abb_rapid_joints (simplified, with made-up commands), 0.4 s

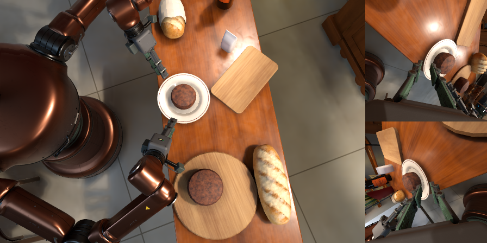R joints 86 28 -36 84 -89 81 60, 605 169 58, -7 70 -71, 7 -70 -71, 27. L joints 10 81 44 131 -85 93 110, 480 341 64, 51 -19 -84, 78 -30 54, 27. Torso joints 145. Camera 729 3 999, -10 21 -97, 91 42 0
T_ROB_R: MoveAbsJ [85.9,27.5,-35.6,84.3,-89.4,81.0,59.9], v10, fine, tool0;
T_ROB_R: g_MoveTo 27.4;
T_ROB_L: MoveAbsJ [9.9,81.0,43.8,130.7,-84.8,93.0,109.6], v10, fine, tool0;
T_ROB_L: g_MoveTo 27.0;
Set_torso [145.1];

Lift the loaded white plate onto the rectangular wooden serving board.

T_ROB_R: MoveAbsJ [85.6,26.0,-36.7,83.4,-90.6,79.6,59.6], v40, fine, tool0;
T_ROB_L: MoveAbsJ [11.5,86.6,36.9,128.8,-84.2,89.8,112.6], v80, fine, tool0;
